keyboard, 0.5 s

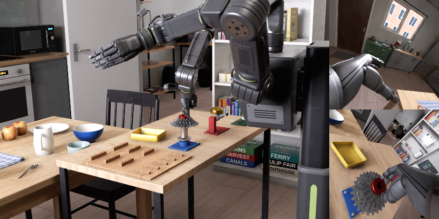R 73 443 1764, 0 100 2, 11 -2 99, 24, tips 0 22 102, 21 62 105, 4 57 104, -8 36 47, -18 35 43. L -180 142 1277, -83 44 34, 38 0 93, 81, tips 13 10 103, 18 -89 104, 3 -89 105, -11 -90 102, -24 -88 86. Base. Camera 567, -1 23 97, 100 3 0

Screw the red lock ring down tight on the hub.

R> s1 e9 x22 thumb -10 1 1 index 0 -1 0 middle 0 -2 0
